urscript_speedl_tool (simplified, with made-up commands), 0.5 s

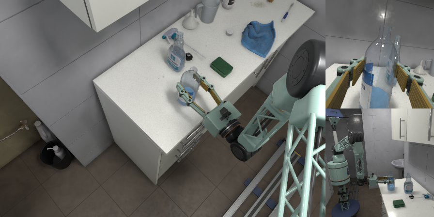R 153 868 571, -59 0 81, 81 1 59, 78. Camera 1001, 4 89 46, 100 -5 0

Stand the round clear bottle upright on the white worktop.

speedl(in_tool([-0.013, 0.000, -0.002, 0.00, 0.00, 0.00]), a=5)
rq_move(148)
